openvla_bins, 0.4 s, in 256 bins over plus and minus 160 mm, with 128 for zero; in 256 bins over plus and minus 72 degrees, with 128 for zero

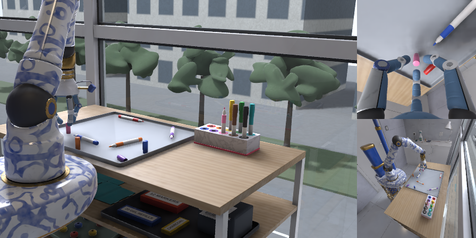R -385 4 1488, -1 97 26, -54 21 -82, 32, tips 0 -23 147, 21 12 147, -21 12 147. Base. Camera 1222, 2 -97 -25

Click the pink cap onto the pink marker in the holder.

127 135 130 128 128 129 27 128 134 128 123 125 128 133 125 128 128 128 128
